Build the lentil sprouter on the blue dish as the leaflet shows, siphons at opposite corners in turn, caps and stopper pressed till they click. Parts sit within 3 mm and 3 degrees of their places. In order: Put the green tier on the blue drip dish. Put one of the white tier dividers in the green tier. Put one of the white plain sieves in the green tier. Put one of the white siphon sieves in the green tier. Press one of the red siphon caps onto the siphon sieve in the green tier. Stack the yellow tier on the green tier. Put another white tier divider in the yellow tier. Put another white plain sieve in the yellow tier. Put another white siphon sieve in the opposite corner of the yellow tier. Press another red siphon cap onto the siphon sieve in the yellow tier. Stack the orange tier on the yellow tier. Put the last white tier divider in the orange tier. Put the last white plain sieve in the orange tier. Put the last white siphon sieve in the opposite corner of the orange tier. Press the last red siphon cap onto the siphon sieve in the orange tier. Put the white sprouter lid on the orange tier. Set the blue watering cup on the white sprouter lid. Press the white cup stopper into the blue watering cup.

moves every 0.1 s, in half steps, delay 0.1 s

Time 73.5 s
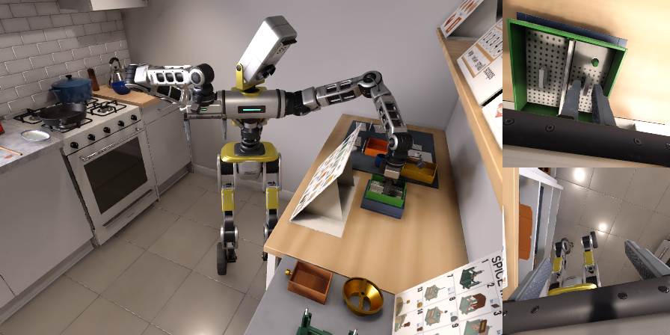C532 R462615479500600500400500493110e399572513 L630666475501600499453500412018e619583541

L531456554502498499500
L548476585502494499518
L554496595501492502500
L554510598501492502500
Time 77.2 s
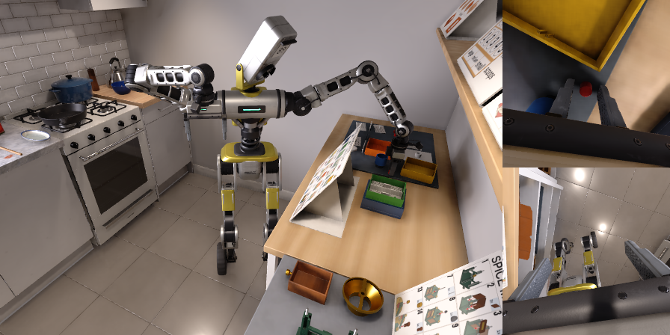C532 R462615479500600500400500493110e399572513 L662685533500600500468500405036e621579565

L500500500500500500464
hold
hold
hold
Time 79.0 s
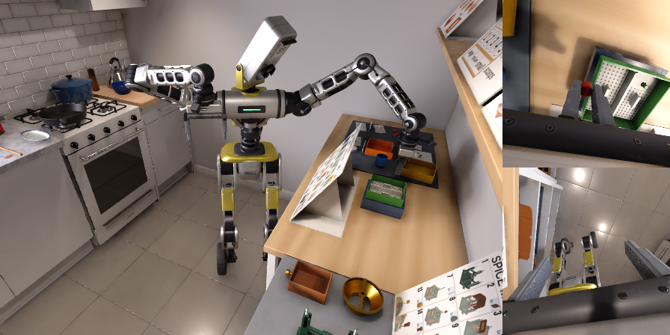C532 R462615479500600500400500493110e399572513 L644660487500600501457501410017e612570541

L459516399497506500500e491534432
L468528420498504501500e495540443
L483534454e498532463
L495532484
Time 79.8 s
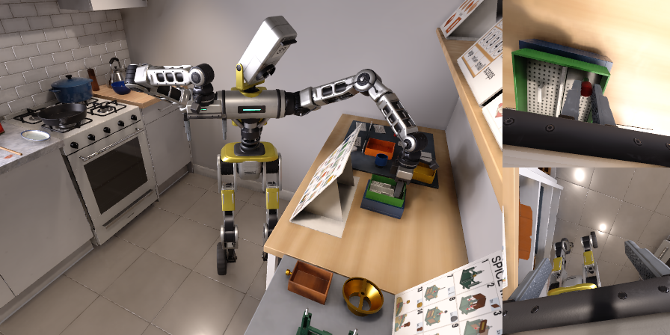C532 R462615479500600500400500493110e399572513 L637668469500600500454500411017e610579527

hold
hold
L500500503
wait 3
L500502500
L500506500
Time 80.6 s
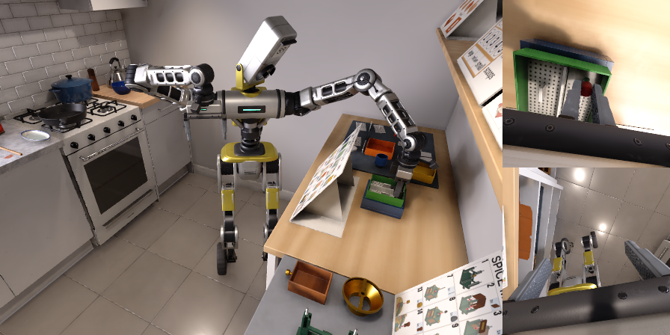C532 R462615479500600500400500493110e399572513 L637668470500600500454500411017e610579527

L499508498499500498500
L500510497
L500510500
L500510500
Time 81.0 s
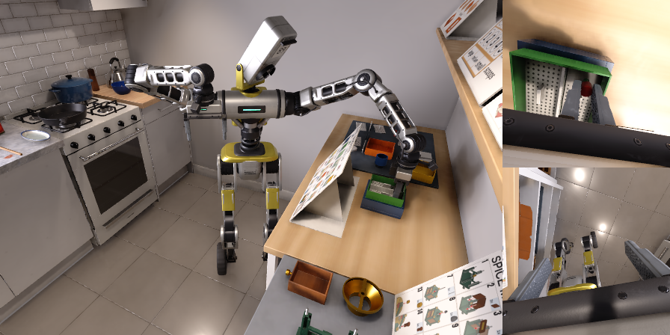C532 R462615479500600500400500493110e399572513 L637669469500600500454500411017e610580527

L500510500
L500512500
L500510500
L500508500
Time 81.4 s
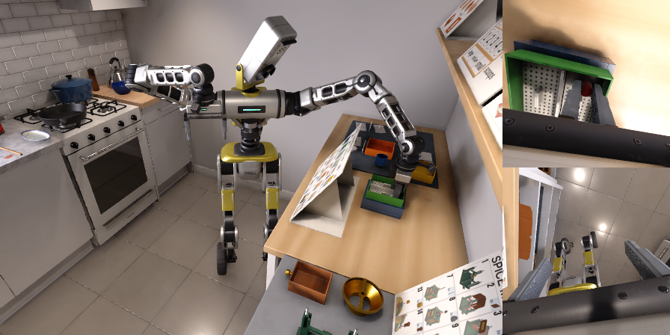C532 R462615479500600500400500493110e399572513 L637672470500600500454500411017e611581526

L500510500
L500510500
L500514500
L500518500
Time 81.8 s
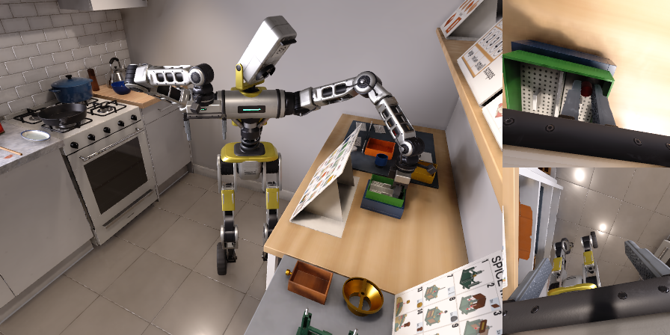C532 R461615479500600500400500493110e399572513 L637673470501600499454500411017e611581526

L500518500
hold
L500516500
L500512500
L500508500
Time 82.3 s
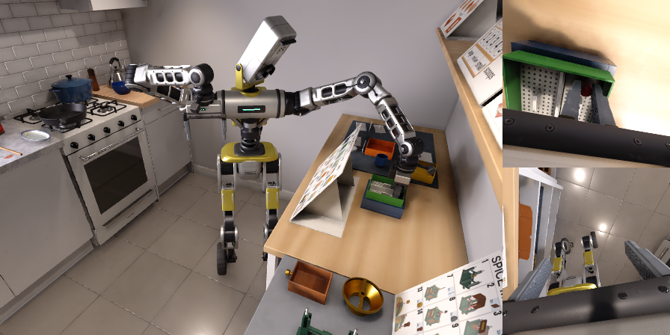C532 R461615479500600500400500493110e399572513 L637673470501600500454500411017e611581526

L500504500
hold
L500502500
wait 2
L500502500500500500510
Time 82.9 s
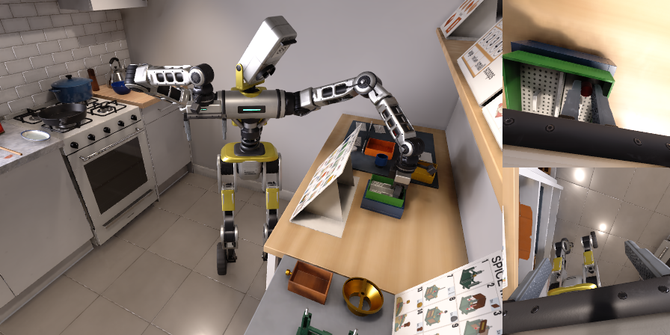C532 R462615479500600500400500493110e399572513 L637673470500600500454500411017e611581526

L500502500500500500507
hold
hold
L499492498
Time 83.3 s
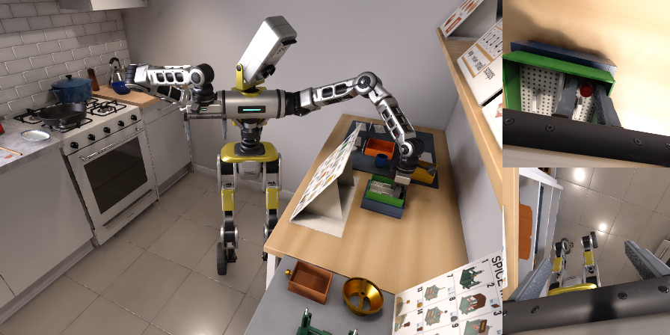C532 R462615479500600500400500493110e399572513 L637673470500600500454500411027e611581526

L499478498
L501464502
L504452505
L513456523500494500500
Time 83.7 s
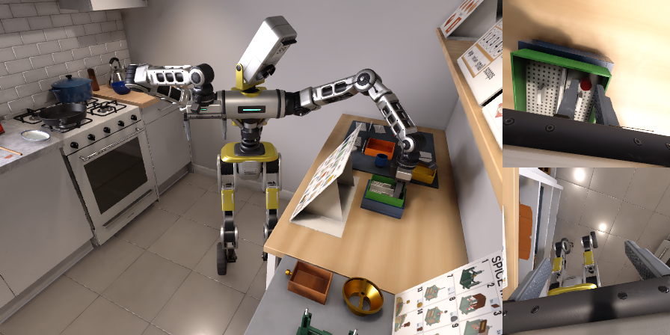C532 R462615479500600500400500493110e399572513 L638666470500600500454500411024e610578528

L530470550500486500500
L546486576501472502500
L559492591501458502500
L564496600500446500500
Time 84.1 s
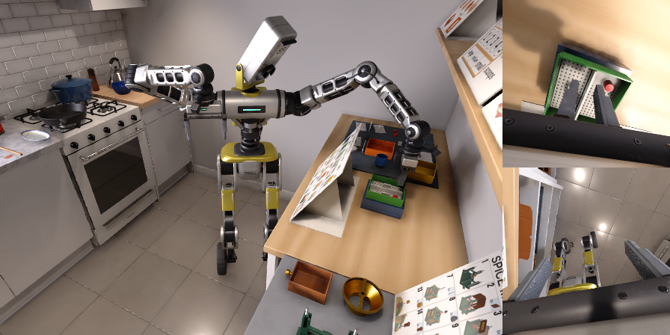C532 R462615479500600500400500493110e399572513 L649661488500600500478500402024e614574540

L565498605500436500500
L565500605503430500500
L565504605503428500500
L563506603502426499500
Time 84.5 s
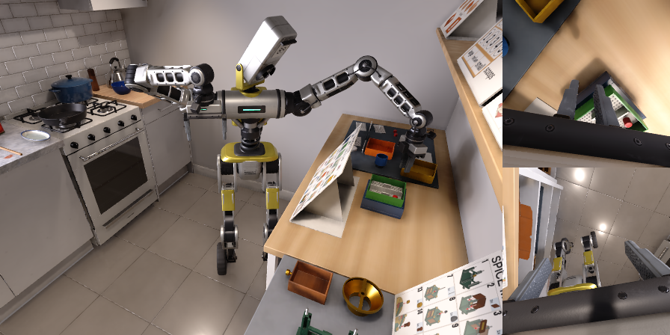C532 R462615479500600500400500493110e399572513 L661661508500600500524500403024e616572552

L563506603500426500500
L566510603500432500500
L565516602502438499500
L561520597502446499500
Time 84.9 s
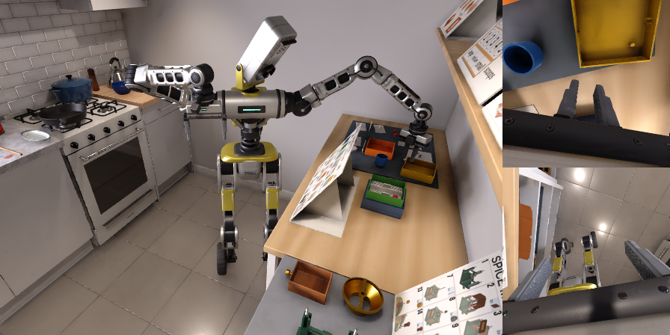C532 R462615479500600500400500493110e399572513 L676664533500600500573500432024e618574559

L554524588500456500500
L543528568500470500500
L527526543502484499500
L512518521502492499500
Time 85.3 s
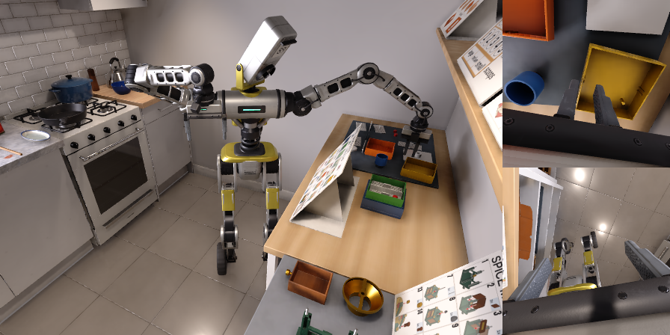C532 R462615479500600500400500493110e399572513 L684670546500600500585500447024e622581563

hold
L500502500
hold
hold
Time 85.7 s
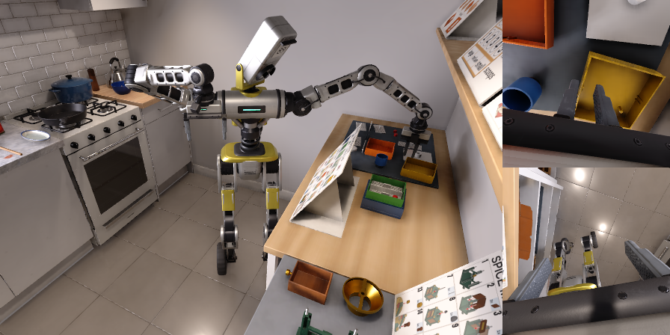C532 R462615479500600500400500493110e399572513 L684670546500600500585500448024e623582564

L500500500
hold
L498506501501502502500
L498514501501504502500
L497524503500506500500
L495532504499506498500
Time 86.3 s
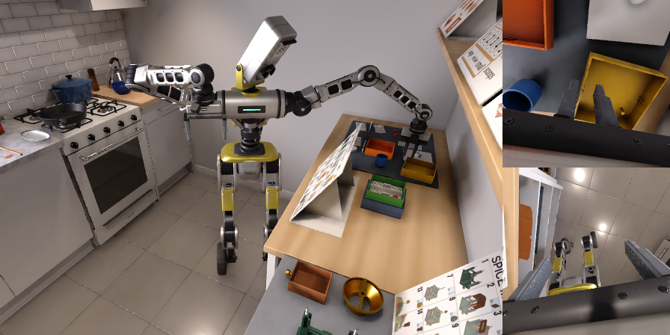C532 R462615479500600500400500493110e399572513 L684672547500600500584500446024e623583564

L495538504500504500500
L498536501
L500528500
L500518500
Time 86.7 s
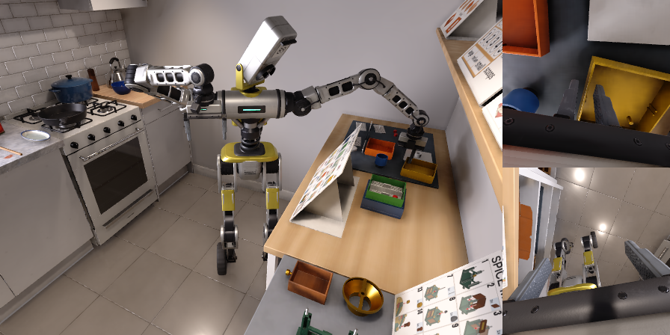C532 R462615479500600500400500493110e399572513 L683680547500600500583500444024e625587564

L502508499
hold
hold
L498500501500500500476
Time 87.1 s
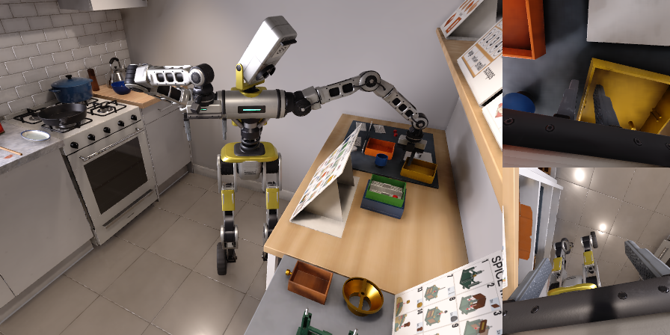C532 R462615479500600500400500493110e399572513 L684681547500600500583500444024e625588564

hold
hold
hold
hold
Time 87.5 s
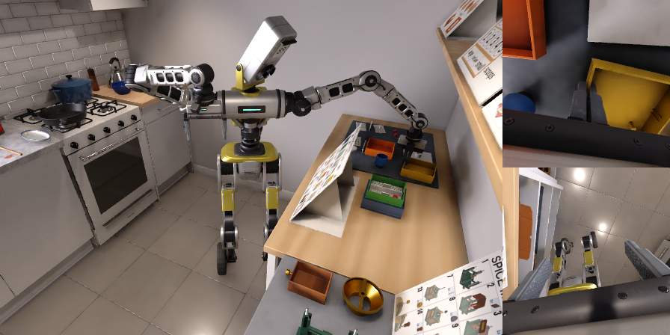C532 R462615479500600500400500493110e399572513 L684682547500600500583500444002e625588564

hold
L500486500
L500468497500504500500
L494440487499516498500
L487422474499530498500
